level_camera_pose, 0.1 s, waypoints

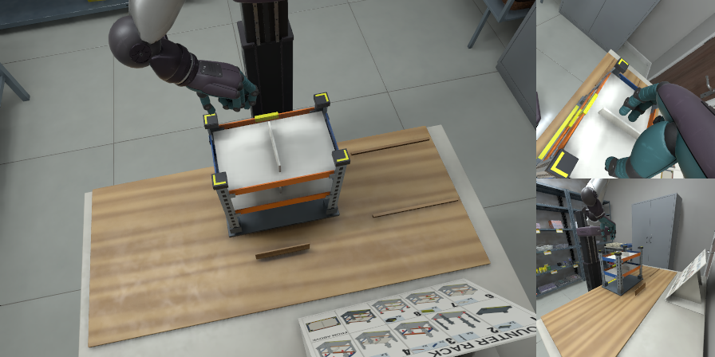R -114 623 506, 2 100 0, 97 -2 22, 56, tips 15 12 125, 24 82 125, 6 82 126, -10 41 67, -21 39 60. Base. Camera 992, -5 88 47, 100 5 0
R472656376502600500597498522056t500500500i500500500m500500500r500500500l500500500 B500500500

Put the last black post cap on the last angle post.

R476651397502600500597498522056i500501500m500501500
